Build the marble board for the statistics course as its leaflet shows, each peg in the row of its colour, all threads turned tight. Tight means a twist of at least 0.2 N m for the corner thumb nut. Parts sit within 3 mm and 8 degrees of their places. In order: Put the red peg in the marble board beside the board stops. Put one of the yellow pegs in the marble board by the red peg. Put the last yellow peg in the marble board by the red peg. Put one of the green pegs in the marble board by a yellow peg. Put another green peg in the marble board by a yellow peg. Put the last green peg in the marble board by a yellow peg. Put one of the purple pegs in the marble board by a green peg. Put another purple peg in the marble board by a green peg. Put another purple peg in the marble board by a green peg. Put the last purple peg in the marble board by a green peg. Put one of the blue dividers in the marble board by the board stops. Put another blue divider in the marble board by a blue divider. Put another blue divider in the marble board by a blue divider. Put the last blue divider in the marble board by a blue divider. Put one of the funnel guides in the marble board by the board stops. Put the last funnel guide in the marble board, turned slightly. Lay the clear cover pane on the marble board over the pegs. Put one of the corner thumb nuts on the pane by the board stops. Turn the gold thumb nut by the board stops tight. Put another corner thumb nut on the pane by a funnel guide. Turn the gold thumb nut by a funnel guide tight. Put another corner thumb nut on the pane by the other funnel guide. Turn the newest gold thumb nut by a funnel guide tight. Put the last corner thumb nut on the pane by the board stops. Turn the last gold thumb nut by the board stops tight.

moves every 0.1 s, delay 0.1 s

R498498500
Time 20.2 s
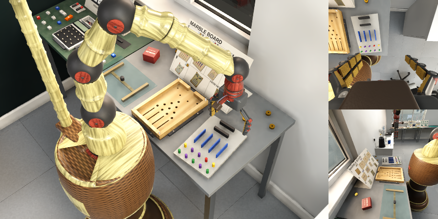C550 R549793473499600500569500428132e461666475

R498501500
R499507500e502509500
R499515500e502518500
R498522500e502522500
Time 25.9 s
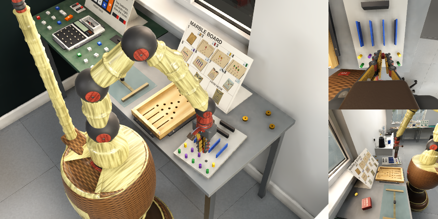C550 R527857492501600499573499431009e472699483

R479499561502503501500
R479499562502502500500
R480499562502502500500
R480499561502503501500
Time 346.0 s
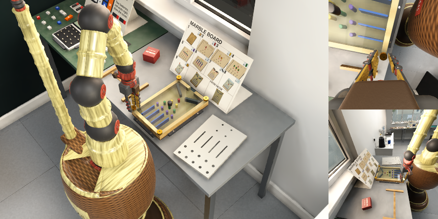C550 R448860556500600500461500408033e437698511

R501498499500441499500
R500498498500442500500
R500499498500442500500
R500499499500441499500
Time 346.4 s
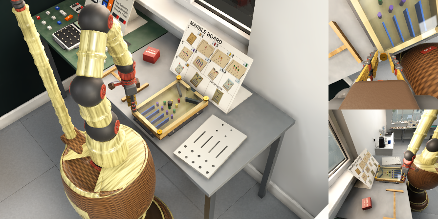C550 R448860556500600500547500412033e437697510

R500498499500441499500
R500498499500441500500
R500499499500441500500
R500499499500441499500
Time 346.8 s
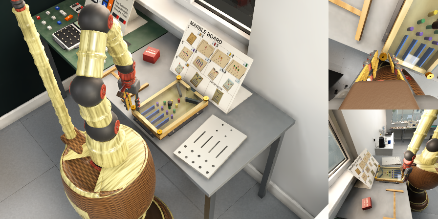C550 R448860556500600500596500471033e437697510

R500499499500441499500
R500498499500441500500
R500498499500441500500
R500499499500441499500
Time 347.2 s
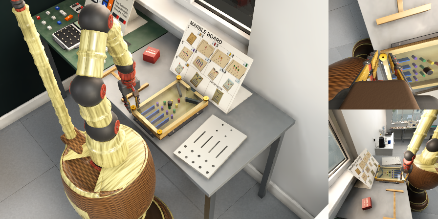C550 R448860556500600500575500566033e438697511

R500499499500441499500
R500498499500442500500
R500498499500442500500
R500499498500441500500
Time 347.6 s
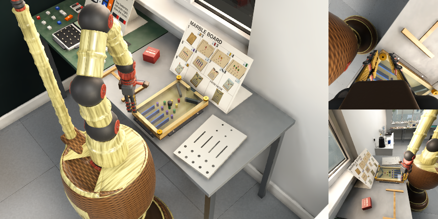C550 R448860556500600500507500600033e437697511

R500499498501441500500
R500498499501441500500
R500498499500445499500
R500499499500466499500
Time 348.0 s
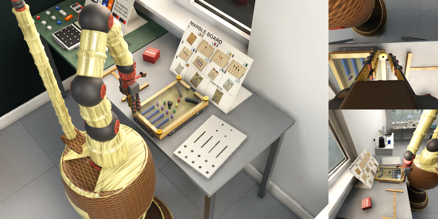C550 R448860556500600500427499568033e438697511

R500499499500488500500
hold
hold
R500498499500501500486
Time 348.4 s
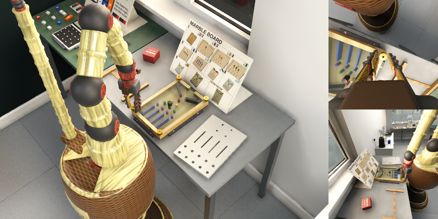C550 R448860556500600500409500542033e437698511

hold
hold
R500499498501501500500
hold
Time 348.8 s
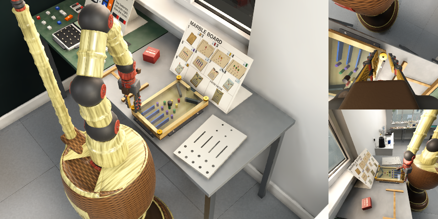C550 R448860556500600500410500543031e437698511

R500499498500505500500
R501499498500526500492
R501499498500548500500
R500499498500558501500
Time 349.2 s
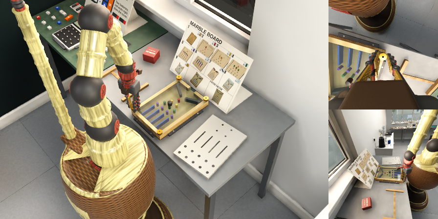C550 R448860556500600501419500558023e437697510

R500499498500560501504
R500499498500559501500
R500499498500559501500
R500499499500559501500
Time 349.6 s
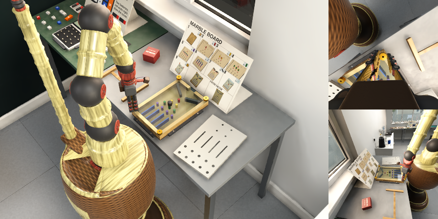C550 R448860556500600500493500600023e437697511

R499499499500559500500
R499499499500559500500
R499499499500559501500
R500499500501559501500
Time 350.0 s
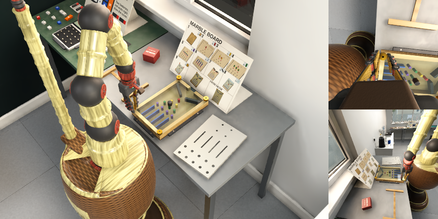C550 R448861556501600500581499559023e437697511

R500499500501559501500
R500499500501559501500
R500499500501559501500
R500499500501559501500
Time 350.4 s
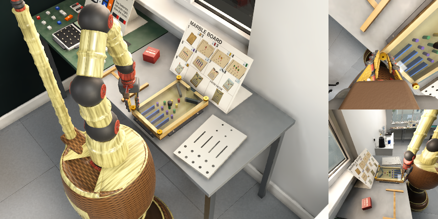C550 R448861556501600500599499485023e437697511

R500499500501559501500
R500499500501559501500
R501499500501559500500
R501499500501559500500
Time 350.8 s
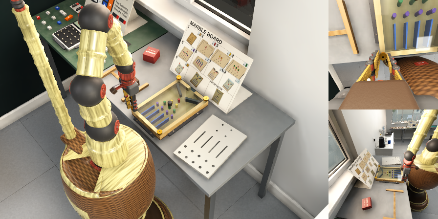C550 R448861556500600500550500413023e438697511

R501499500501559500500
R501499500501559500500
R501499500501559500500
R502499500501560500500
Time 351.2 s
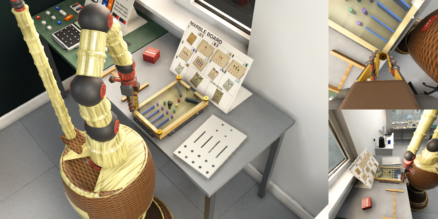C550 R448861556500600500464500407023e437698511

R502499499501560500500
R501499499500559500500
R501499499500554500500
R501499499500534500500
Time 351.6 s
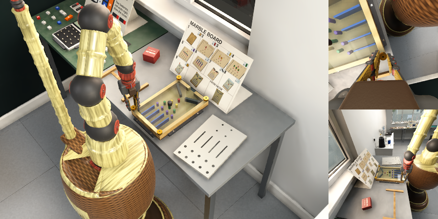C550 R448861556500600500402500481023e438698511

hold
R501499499500502500500
hold
hold
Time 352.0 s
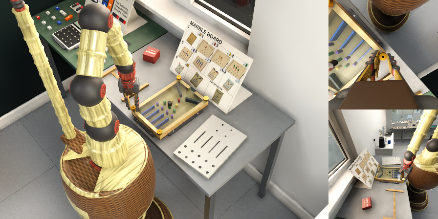C550 R448861556500600500400500502023e438698511

R500499499500500500500
hold
hold
hold
R500498499500500500500
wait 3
R500499499500500500510
R501499499500499500500
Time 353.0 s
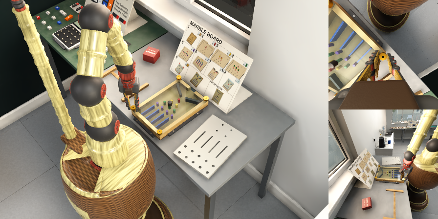C550 R448861556500600500400500502023e437698511

hold
R501499498500499500500
hold
R500498499501499500500
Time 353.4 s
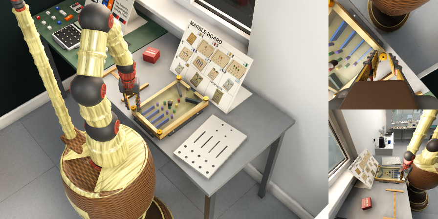C550 R448861556500600500400500501033e438698511

R500498499501494500500
R500498498500474499500
R500499498500453499500
R500499499500443500500
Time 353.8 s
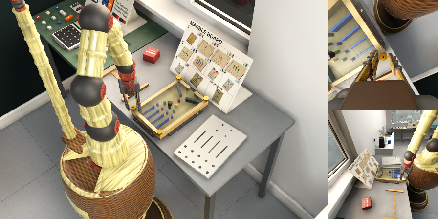C550 R448861556500600501404501473033e438698511

R500499499500441500500
R500498499500441499500
R500498499500441499500
R500498499500441500500
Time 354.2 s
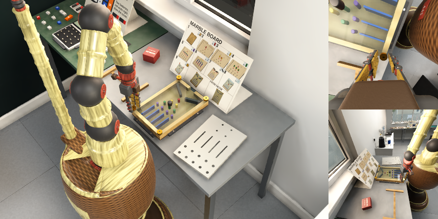C550 R448861556500600501460501408033e437698511

R500499499500441500500
R500499499500441499500
R500499498500441499500
R500498498500441500500
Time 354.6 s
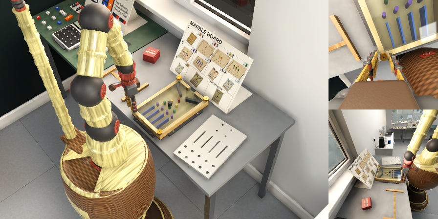C550 R448861556500600501547500412033e438698511

R500498499500441500500
R500499499500441499500
R500499499500441499500
R500498499500441499500
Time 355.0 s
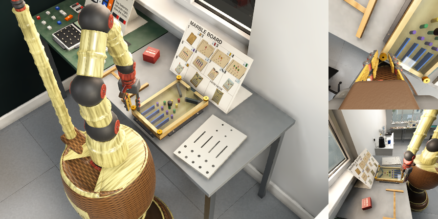C550 R448861556500600500600500493033e438698511

R500498499500441500500
R500499499500441500500
R500499499500441499500
R500498499500441499500
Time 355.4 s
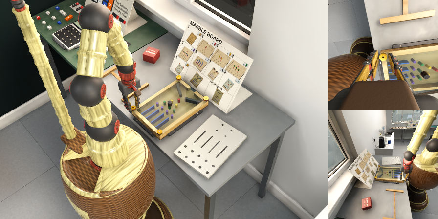C550 R448861556500600500568500573033e438698511

R500498499500441500500
R500499499500441500500
R500499499501441499500
R500498499501441499500
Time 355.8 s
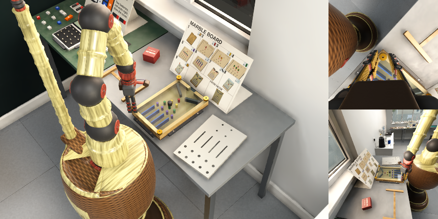C550 R448861556500600500496500600033e438698511

R500498498500441500500
R500499498500441500500
R500499499500445499500
R500498499500466499500
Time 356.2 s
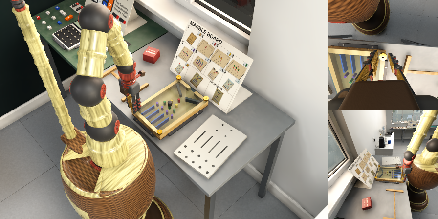C550 R448861556500600500414500552033e438698511

R500498499500488500500
hold
hold
R500499499500501500486
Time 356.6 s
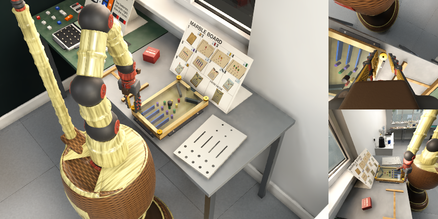C550 R448861556500600500409500542033e438698511

hold
hold
hold
R500498498500501500500
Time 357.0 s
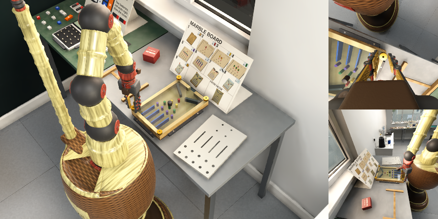C550 R448861556500600500410500543025e438698511

R500498498500506500500
R500498498500526500500
R500498498500547500492
R500498498500557501500
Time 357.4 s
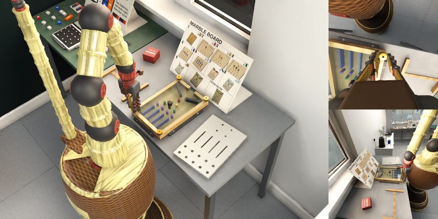C550 R448861556500600500425500566024e438698511

R500498499501559501500
R500498499501559500500
R499498499500559500500
R499498499500560501500
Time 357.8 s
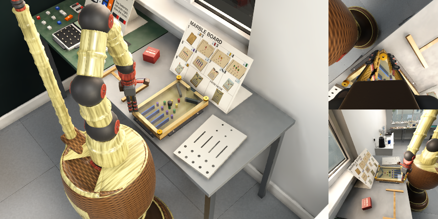C550 R448861556501600500504500600023e438698511

R500498499501559501500
R500498500501559501500
R500498500500559501500
R500498500500559501500
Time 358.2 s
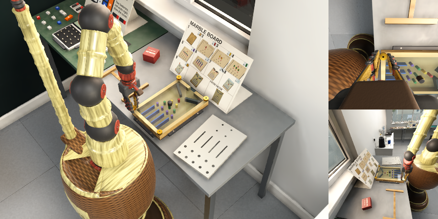C550 R448861556500600500587500550023e438698511

R500498500500559500500
R500498500501559500500
R500498500501559500500
R500498500501559500500
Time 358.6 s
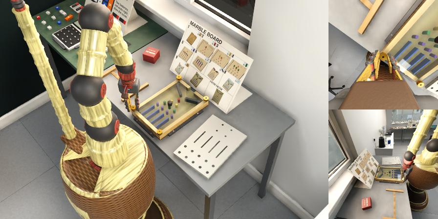C550 R448861556500600500597500474023e438698512

R501498500501559500500
R501498500501559500500
R501498500501560500500
R501498500501560500504
